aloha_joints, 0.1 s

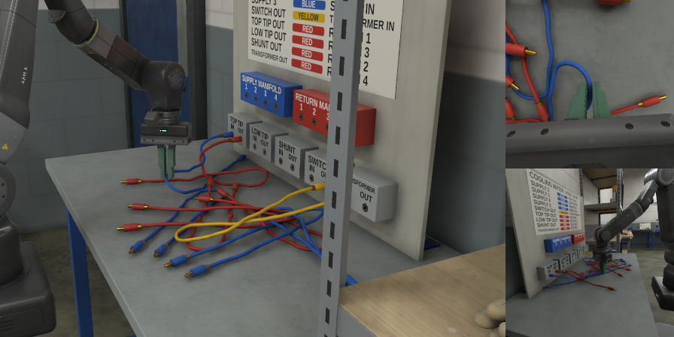R joints -26 31 95 -3 58 152, 480 124 52, -3 -6 -100, -83 56 -1, 7. Torso joints 366. Base. Camera 60 -1128 498, 44 84 -31, 89 -46 1
[-0.457, 0.535, 1.651, -0.046, 1.012, 2.650, 0.07, 0.366, 0.000, 0.000, 0.000]

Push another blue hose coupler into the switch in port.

[-0.479, 0.497, 1.566, -0.041, 1.128, 2.533, 0.08, 0.366, 0.000, 0.000, 0.000]
